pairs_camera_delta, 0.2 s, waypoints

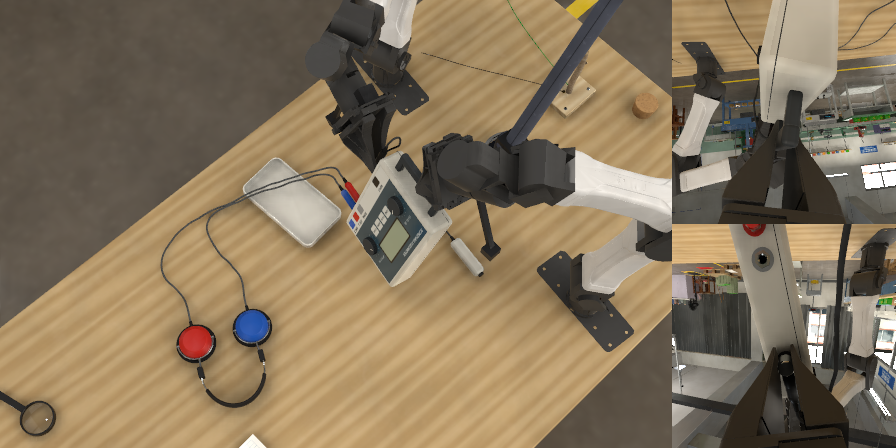R 66 -99 1516, 47 88 -6, 81 -40 42, 15. L 138 -55 1417, -56 -23 80, -80 40 -45, 12. Camera 1590, 0 -39 -92

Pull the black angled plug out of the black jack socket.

R: position x=+0 y=-8 z=-7 rotation rx=+2.6 ry=-1.3 rz=+1.1 grip=-10 | L: position x=+1 y=-3 z=-4 rotation rx=+1.3 ry=-0.7 rz=+0.9 grip=-10
